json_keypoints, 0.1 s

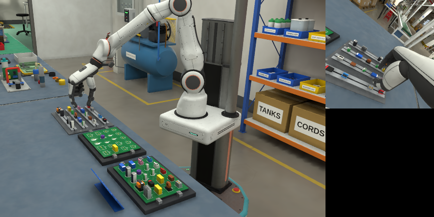R 439 -384 63, 2 -1 -100, 93 -36 2, 26, tips 21 34 177, 21 100 178, 9 62 105, -14 57 94, -30 56 84. Base. Camera 1356 882 605, -72 -60 -35, -64 76 3
{"arm": {"points": [435.8, -383.4, 183.2, 417.3, -376.1, 62.6, 459.7, -392.7, 63.7], "thumb": [21.4, 33.8, 176.8], "index": [21.4, 99.8, 177.9], "middle": [8.9, 61.6, 105.4], "ring": [-14.0, 56.9, 94.0], "little": [-30.2, 55.6, 84.2]}, "base": [0.0, 0.0, 0.000]}

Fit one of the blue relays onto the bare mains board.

{"arm": {"points": [435.8, -382.8, 176.6, 418.0, -375.8, 56.1, 459.1, -391.8, 57.2], "thumb": [21.4, 35.8, 176.8], "index": [21.0, 99.6, 177.8], "middle": [8.8, 61.9, 105.1], "ring": [-14.0, 56.8, 93.8], "little": [-30.6, 55.7, 84.0]}, "base": [0.0, -0.2, 0.000]}
